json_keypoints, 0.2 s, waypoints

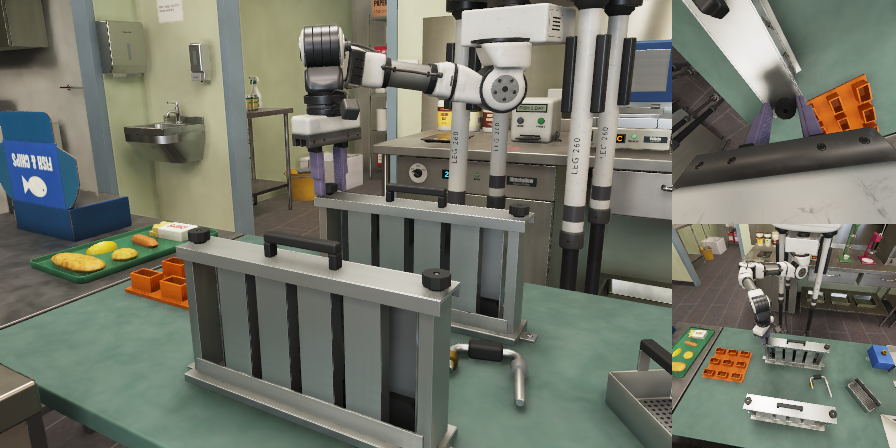R 781 -61 198, -4 0 -100, 98 -20 -4, 34. Base. Camera 1484 522 387, -75 -61 -27, -63 78 -3
{"arm": {"points": [785.1, -61.7, 318.3, 754.3, -55.9, 199.3, 807.4, -66.6, 197.4]}, "base": [0.0, 0.0, 0.000]}

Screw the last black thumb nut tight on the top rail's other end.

{"arm": {"points": [785.5, -60.2, 318.3, 755.5, -69.5, 199.3, 807.4, -54.0, 197.4]}, "base": [0.1, 0.0, 0.000]}
